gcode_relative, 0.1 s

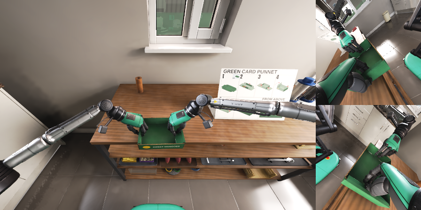R 452 -93 39, 0 -4 -100, -4 100 -4, 0, tips 15 44 122, 24 53 126, 6 53 126, -10 40 66, -21 39 59. L 450 96 30, 0 -11 -99, 0 99 -11, 3, tips 15 -42 122, 24 -60 125, 5 -60 125, -10 -43 56, -22 -42 51. Base. Head 0 35. Camera 140 0 508, 75 0 -67, 0 -100 0

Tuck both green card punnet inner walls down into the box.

T1 G91 G1 X0.0 Y0.0 Z0.0 A2.4 B0.3 C-0.2 S0.0
T1 M100 (thumb) -0.3 2.3 -0.6
T2 G91 G1 X0.0 Y0.0 Z0.0 A0.0 B0.0 C0.0 S0.0
